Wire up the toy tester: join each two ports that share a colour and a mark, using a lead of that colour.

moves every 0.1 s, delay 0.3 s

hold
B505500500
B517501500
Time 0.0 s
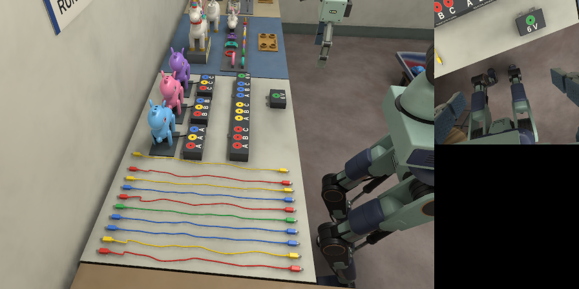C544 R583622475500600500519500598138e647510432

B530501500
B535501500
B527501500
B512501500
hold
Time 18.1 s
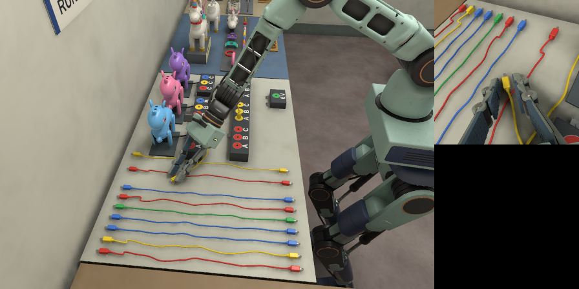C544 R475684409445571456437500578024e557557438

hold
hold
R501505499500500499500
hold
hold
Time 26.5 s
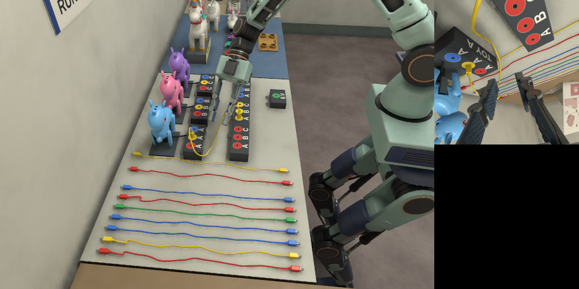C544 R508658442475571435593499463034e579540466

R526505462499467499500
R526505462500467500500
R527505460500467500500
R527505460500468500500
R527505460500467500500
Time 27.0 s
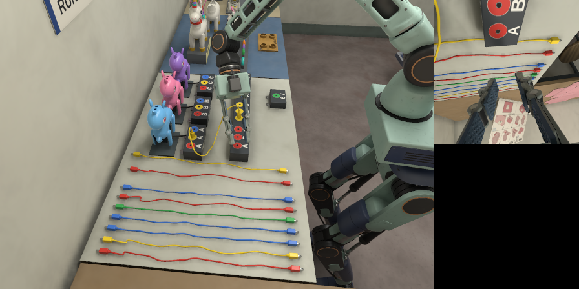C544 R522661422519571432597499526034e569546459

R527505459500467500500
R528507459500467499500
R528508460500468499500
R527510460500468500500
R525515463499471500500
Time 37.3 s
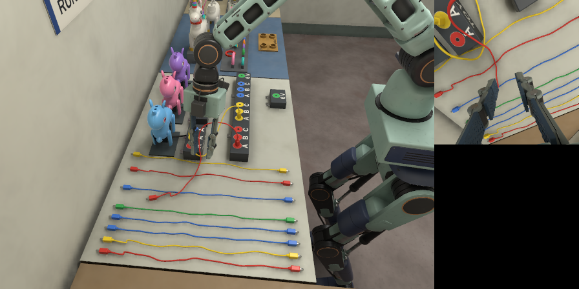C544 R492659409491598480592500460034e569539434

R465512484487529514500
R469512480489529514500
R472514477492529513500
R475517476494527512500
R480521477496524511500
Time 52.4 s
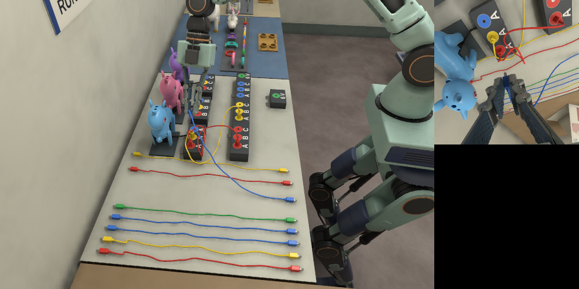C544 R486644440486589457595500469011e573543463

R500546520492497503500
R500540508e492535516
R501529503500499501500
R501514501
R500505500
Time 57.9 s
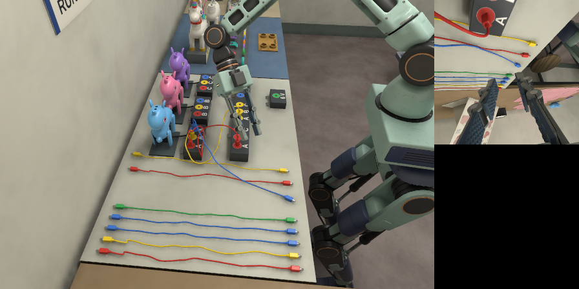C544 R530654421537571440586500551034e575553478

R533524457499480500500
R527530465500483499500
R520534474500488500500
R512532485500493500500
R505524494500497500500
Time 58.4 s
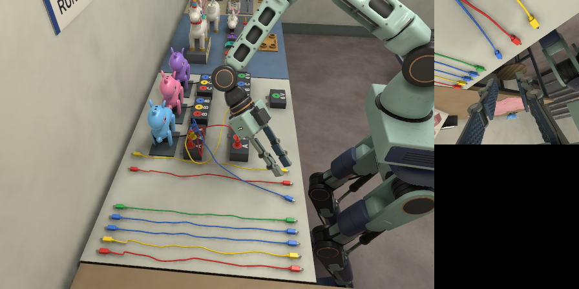C544 R549664396558570459558500581034e565556464

R501513498e495511500
R500504499500500501500
hold
R500500500
R500502500500500500494
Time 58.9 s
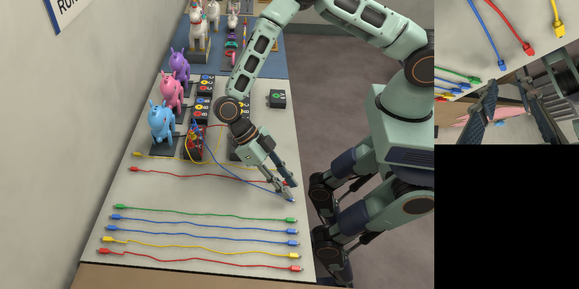C544 R554676390562570465550499587034e557566457

R499507501500499500500
R499513501499499501493
R499516500
R499515500500500500500
R499511500
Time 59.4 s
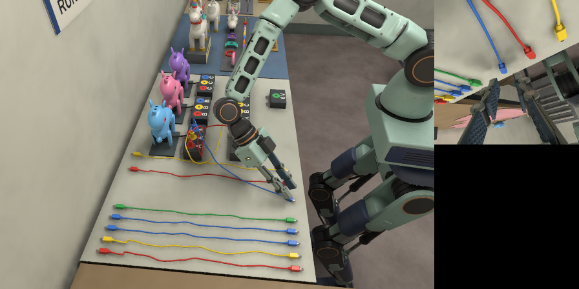C544 R553679390562570465549500587027e556567457

R500507500
hold
hold
R500503500500500500490
R500503501500500501490
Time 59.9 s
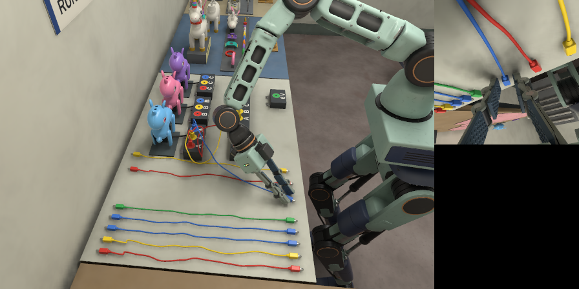C544 R553684390562570465549500587026e554572457

R500503500500500501490
R499503499500500501479
hold
hold
hold
hold
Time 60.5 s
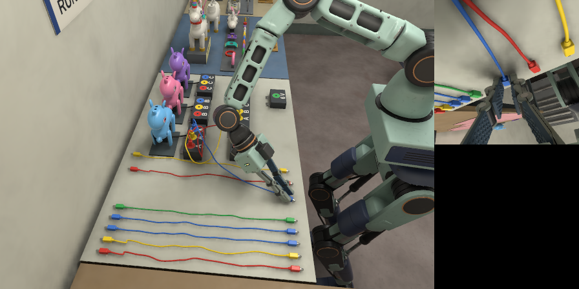C544 R553684390562570465549500587012e554572457

hold
hold
R498490501501500501500
R496476506502499503500
R491464518503498507500e518463506
R485460530505496510500e524458508
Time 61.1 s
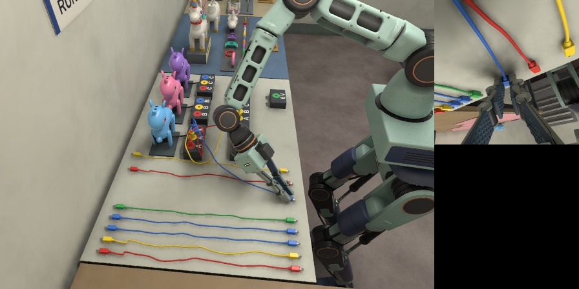C544 R553684390562570465548500587011e554572457

R481464538506495511500
R479470543507495512500
R477476547506495513500
R476482550506494513500
R474486552506495513500
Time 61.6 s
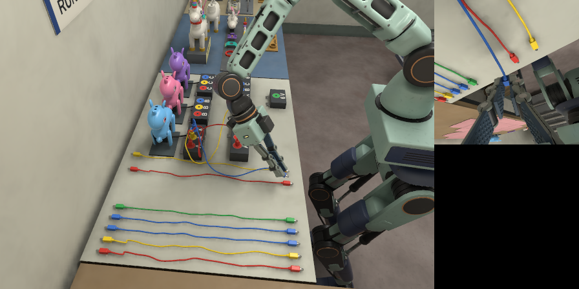C544 R547667402552581474544501590011e565552459

R474489551506495513500e519485509
R475492552505495513500
R476494551505496513500
R476495553505496513500
R477496553505495513500
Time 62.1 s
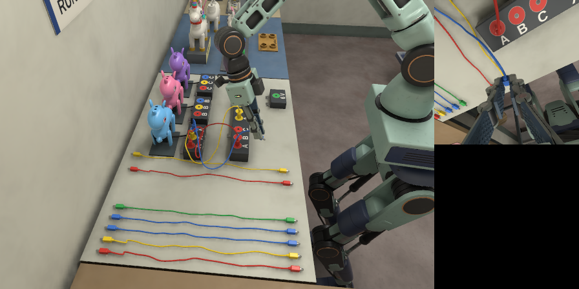C544 R533657430532594487535501594011e578539463

R478498554504495514500e517495515
R480499555504495515500e520495517
R484499557505494518500e525492516
R490499557505493520500
R500501553504492523500
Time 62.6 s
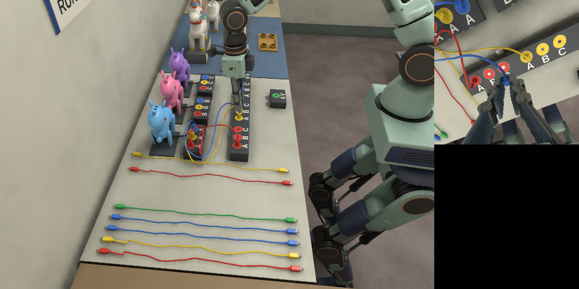C544 R521654459509600497527501596011e587535470

R510502551504491527500
R521504543504491528500
R528508537503491528500
R528516528501492525500
R525522522500493521500
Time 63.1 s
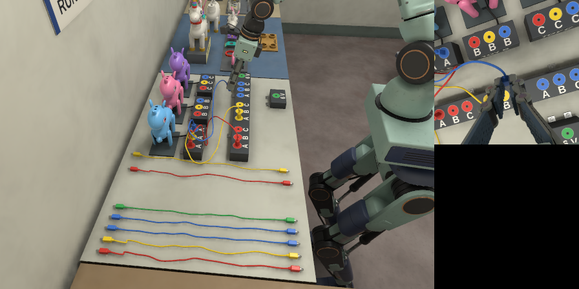C544 R518655489469595503512501599011e606530479

R516525514500496514500
R507523507500498507500
R502516502
hold
R500500500
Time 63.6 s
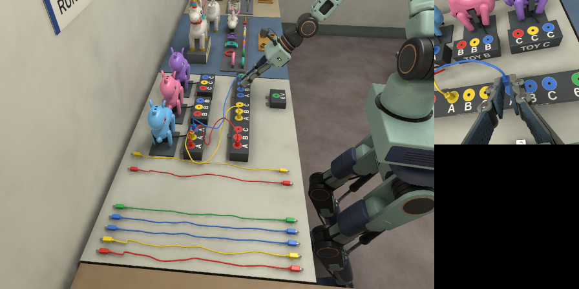C544 R532664504432573499499500600011e632542500

hold
hold
R500505500
R500509500499500501500
R499508500
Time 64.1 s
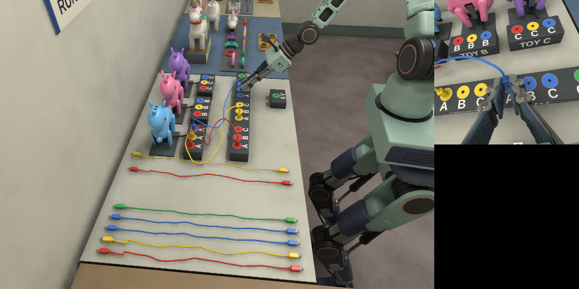C544 R532668504431572499498500600011e630545502

R500506500500500501500
R500505499
R500505500
R500504500
hold
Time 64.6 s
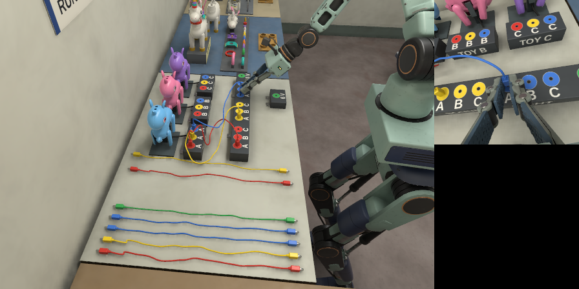C544 R532671504430571498498501600011e629547504

hold
R500508500
R500513500
R500515500
R500517501
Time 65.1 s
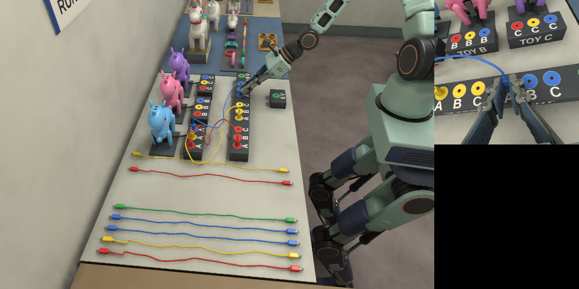C544 R532672504429571498498500600011e629548505

R500514501
hold
hold
R501506501
R501500501
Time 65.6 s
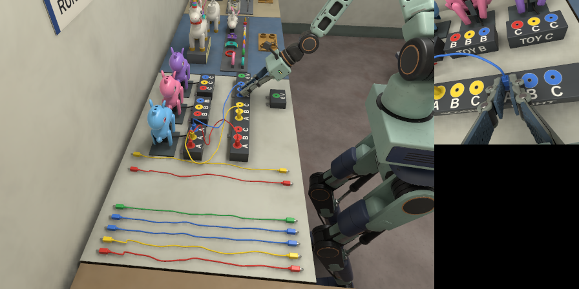C544 R532673504427569498498500600011e628550506

R501499501
hold
R501499501
hold
hold
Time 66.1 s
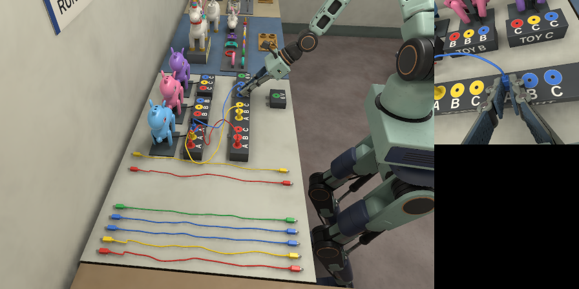C544 R532673504429571498498500600011e628549505

R501499501500501499515
hold
R501499500500500500500
hold
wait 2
R508491500
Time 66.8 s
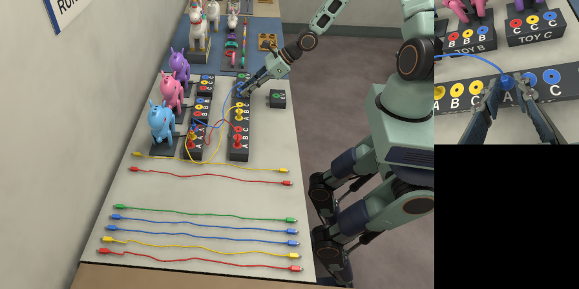C544 R532673504430571499498500600026e628548505

R517480500500500499500
R519470501500502493500
R513467499500504486508
R499480491499506478500
R488495481498508473500e445473463
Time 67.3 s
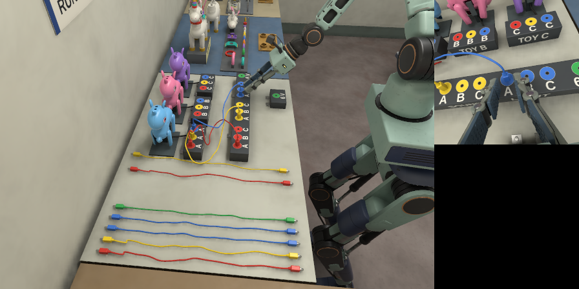C544 R537667504431573499499501600026e633545503

R486503468498509471500e438483465
R493504457497510471500
R502503450497509472500
R508504447496508474500
R511505445495507476500
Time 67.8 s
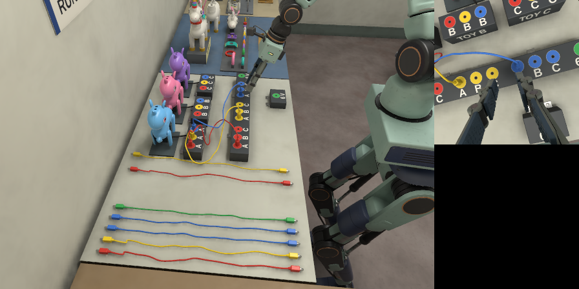C544 R535661494471596503513501599034e618530485

R512505444494506477500e464517495
R513505446494505479500e466520497
R514505445494504480500e465521495
R514504444494503481500e465523493
R514505443494501481500e465525492
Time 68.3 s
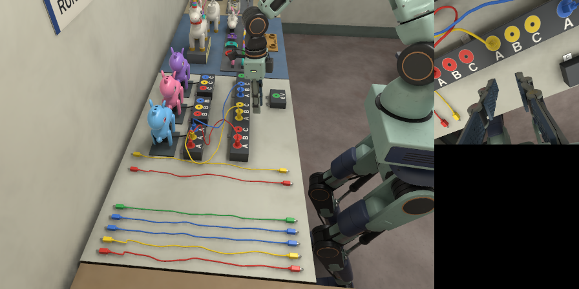C544 R540663464517598495527500596034e595534476

R514505443494499482500e465527489
R513505444495497484500e467528485
R513506443495494485500
R512508442496492486500
R510512447497492488500
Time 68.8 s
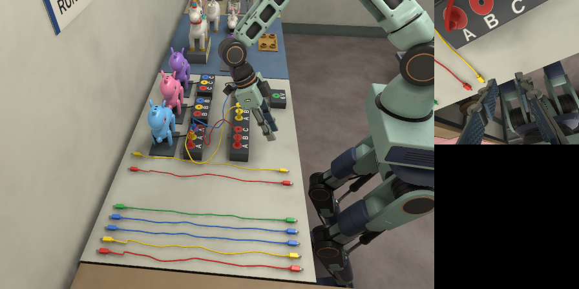C544 R547665433550585485529500596034e575546472

R509517454498491491500
R506520469498493495500
R503520483499496497500e487523489
R501513494
hold
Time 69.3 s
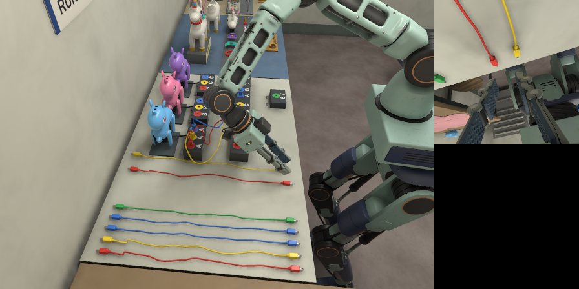C544 R553672405570571491513500599034e557564456

hold
hold
R499507501499500501494
R499514501499500501490
R499516501500500501500
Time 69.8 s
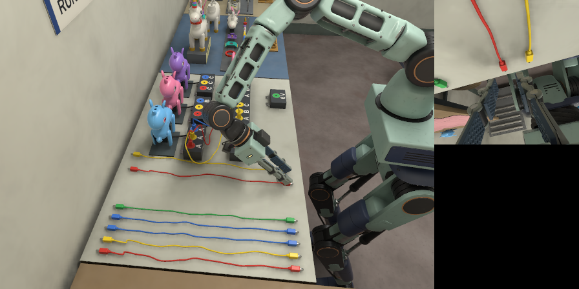C544 R553676403571570492512500599034e554570453

R500514500
R500510500
R499506500
R499503500
hold
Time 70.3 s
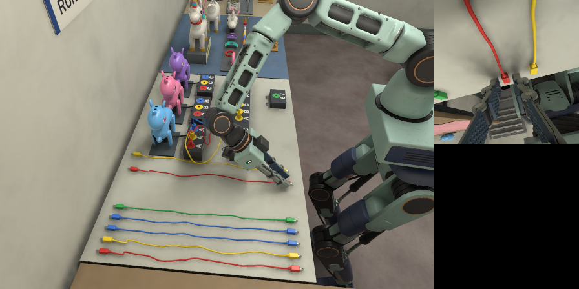C544 R553683403570571491512501599024e552574453

R500502500500500500490
R500502500500500500490
R500502500500500500490
R500501500500500501485
hold
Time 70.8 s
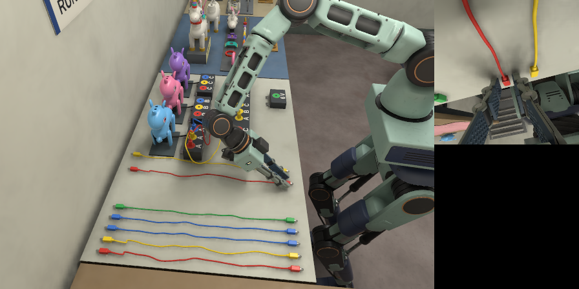C544 R553684403571570492512500599015e552575452

hold
hold
hold
hold
hold
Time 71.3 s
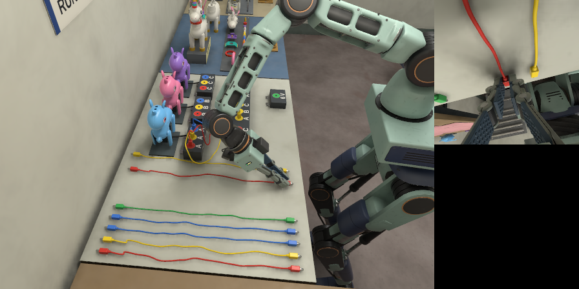C544 R553684403570571492511500599011e552575452

R500488501
R501473502500499502500
R503457504500498504500e516463507
R505447506500496506500e524453508
R506441510501494509500e533444507
R509440513501493512500e544438506
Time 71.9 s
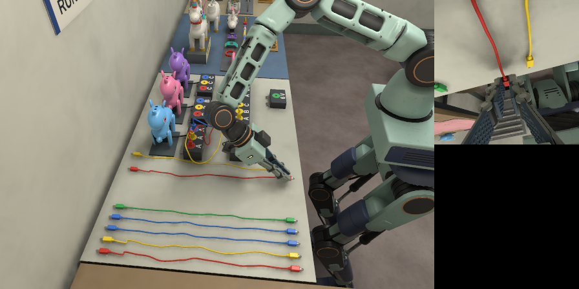C544 R554673404568573493510501599011e556565454

R512449520500491517500e558435505
R514458527499489522500e574434503
R512476532498486525500e578444499
R504492534497484526500
R491499534496481523500
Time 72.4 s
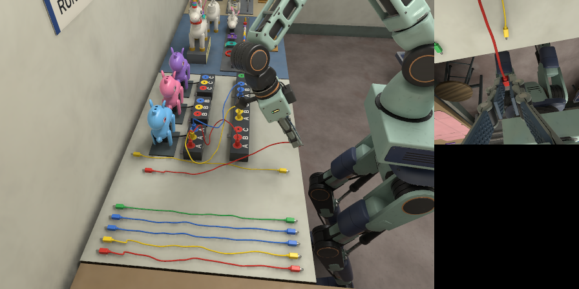C544 R558646411547588500497501600011e576537457

R479499532495478520500
R468497529493476518500e530495511
R463495526492476517500e519504527
R460495525490477518500e514512544
R460497523488478518500e512523560
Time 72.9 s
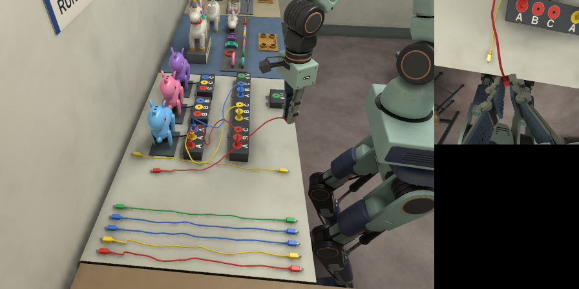C544 R554642429503600500461501592011e613516454

R464503521484482519500
R467510519481485520500e515552577
R473520516480488520500e512562571
R478531513480491518500e510573565
R485540510484495513500e504570549
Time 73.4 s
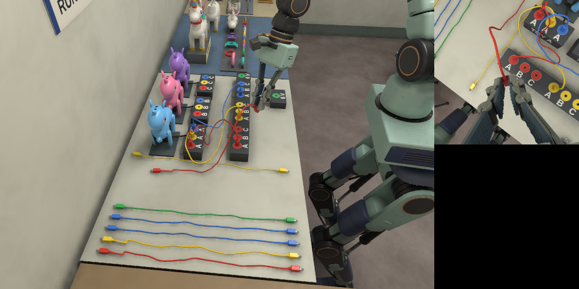C544 R533641442474592472428501570011e621527482

R491546506488497509500e499565536
R497542501494499505500e497547522
R500531500498500502500e495527510
R501517500
R500506500
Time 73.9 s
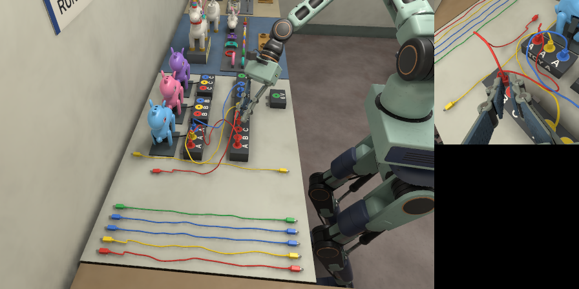C544 R524661448457570442420500560011e625564513

hold
hold
hold
hold
R500506500499500500500
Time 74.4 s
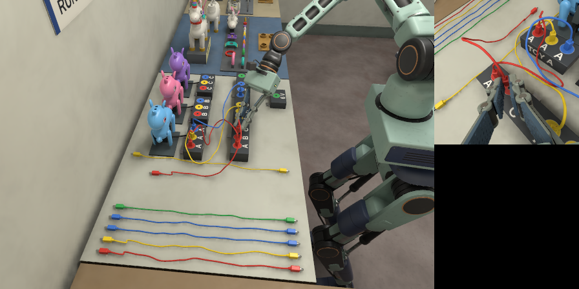C544 R524667447456569442420500560011e623572516

R501511500
R501510500499500500500
R500506500
R500505500
R500505500
R500504500
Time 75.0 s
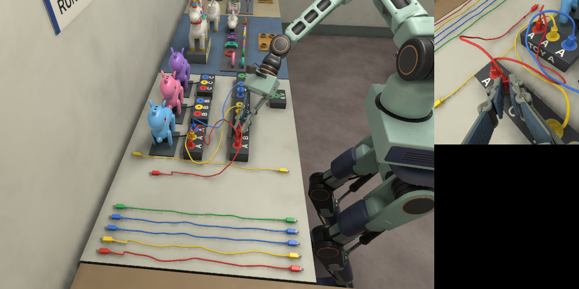C544 R524670447456568441420500560011e623575517

hold
hold
R500507500
R500511500
R500514500
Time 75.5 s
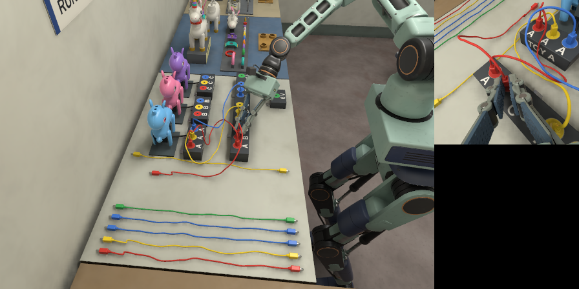C544 R524671448456568441420500560011e623576517

R500516500
hold
hold
hold
R500506501
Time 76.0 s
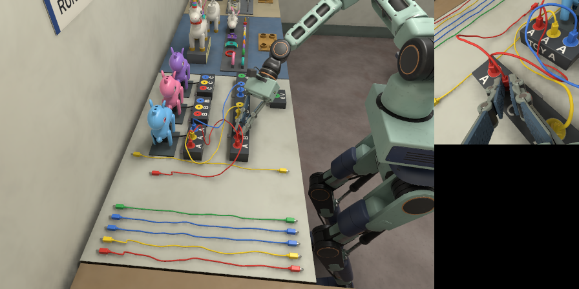C544 R524673447455566440420500560011e623579518

R500500501
R500499500
hold
R501499501
hold
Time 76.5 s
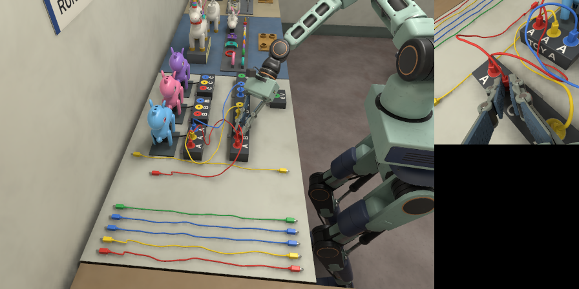C544 R524673447456568441420501560011e623578518

hold
R501499501500500500515
hold
hold
hold
hold
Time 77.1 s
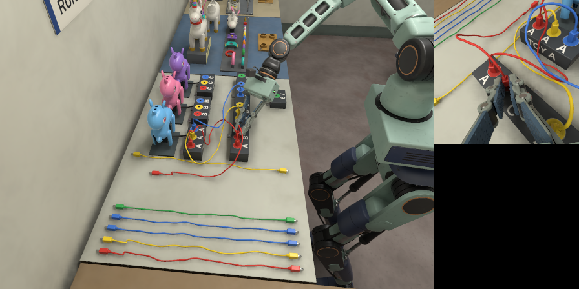C544 R524673447456568441420500560014e622577517

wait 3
R505490508
R511479515501499499500
R512466514505493497500
R507460506509486494508
R495468492514480492500
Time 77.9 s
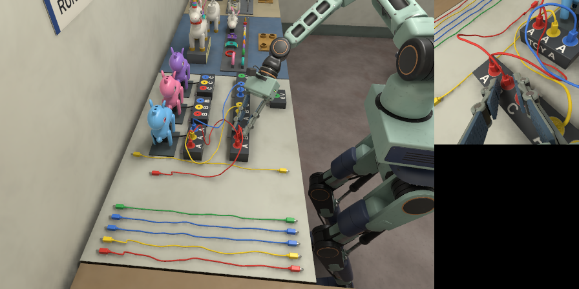C544 R525671449457568441420500560026e624576517

R484480478518476491500
R475488470521474493500
R471492467521473495500
R471495468521474497500
R469497469521474499500e441495451
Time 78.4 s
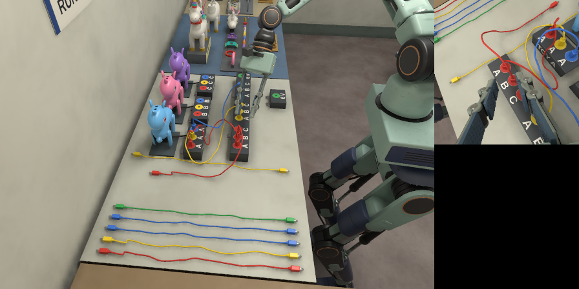C544 R526655449481583448406500535034e614557508

R468498469520474502500e449500451
R467499470520474504500e456501449
R466500471520474507500
R467502472519474508500
R467504474518473510500
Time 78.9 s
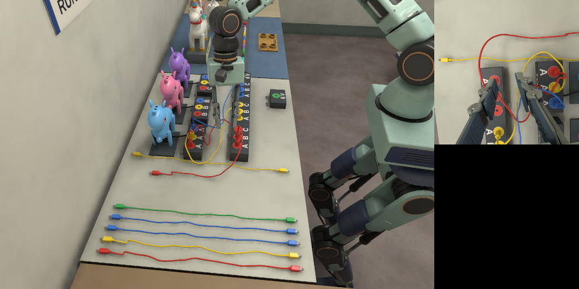C544 R509652432504598482401501485034e579551482

R466505475517473512500
R466506478515473514500
R466509481513473515500e492502478
R467512486512473516500e494503486
R466515490510472517500e497502492
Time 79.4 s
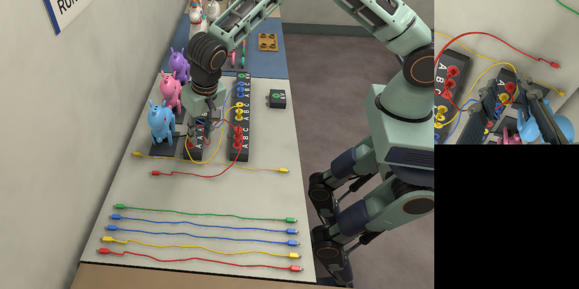C544 R490654417489598517421501439034e563553456

R465518494508471518500e498504500
R466523499506472518500e497508507
R470531504503474516500e494517514
R477535507501478513500e492525520
R487534506500486508500e492527519
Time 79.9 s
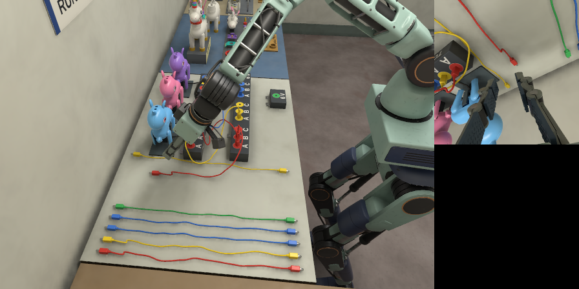C544 R471660410450584522462501408034e559555447

R495528504499493503500
R499517502499497501500
hold
hold
R501500501500500500500
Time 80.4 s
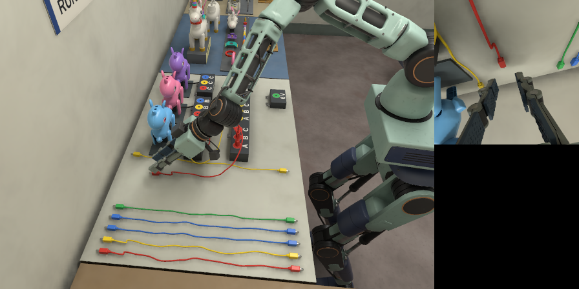C544 R460676412431572505494501400034e555567454

hold
R500501500500500500494
R500507500
R501513500500500500492
R501515500
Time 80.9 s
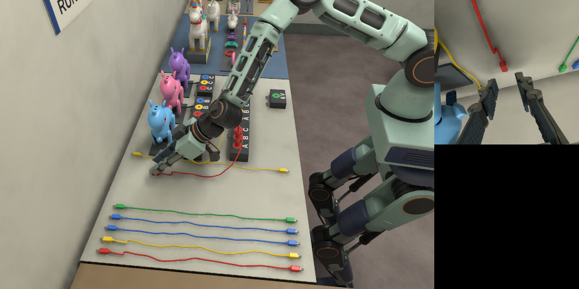C544 R460677412430571504494500400034e555568455

R501514500
R500510500
R500506500
R500503501
hold
